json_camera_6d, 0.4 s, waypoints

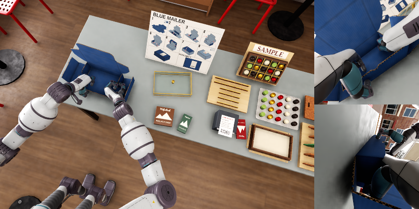R -235 -138 1174, 26 -73 63, -96 -28 7, 0, tips 25 45 134, 28 64 136, 9 56 78. L -412 -101 1176, 0 23 97, -42 88 -21, 19, tips 25 -28 134, 26 -80 135, 9 -55 86. Base. Camera 1936, 2 -29 -96
{"right": {"position": [-0.235, -0.138, 1.174], "rotation": [-0.126, 0.623, 0.772, -0.956, -0.283, 0.072], "gripper": 0.000, "thumb": [0.025, 0.045, 0.134], "index": [0.028, 0.064, 0.136], "middle": [0.009, 0.056, 0.078]}, "left": {"position": [-0.412, -0.101, 1.176], "rotation": [0.907, 0.410, -0.094, -0.420, 0.882, -0.212], "gripper": 0.019, "thumb": [0.025, -0.028, 0.134], "index": [0.026, -0.080, 0.135], "middle": [0.009, -0.055, 0.086]}, "base": [0.000, 0.000, 0.000]}

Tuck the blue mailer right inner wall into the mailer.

{"right": {"position": [-0.236, -0.137, 1.182], "rotation": [-0.108, 0.586, 0.803, -0.958, -0.277, 0.073], "gripper": 0.000, "thumb": [0.026, 0.062, 0.125], "index": [0.031, 0.051, 0.127], "middle": [0.009, 0.055, 0.079]}, "left": {"position": [-0.413, -0.102, 1.178], "rotation": [0.907, 0.410, -0.095, -0.421, 0.883, -0.206], "gripper": 0.024, "thumb": [0.024, -0.025, 0.133], "index": [0.026, -0.083, 0.136], "middle": [0.009, -0.054, 0.092]}, "base": [0.000, 0.000, 0.000]}
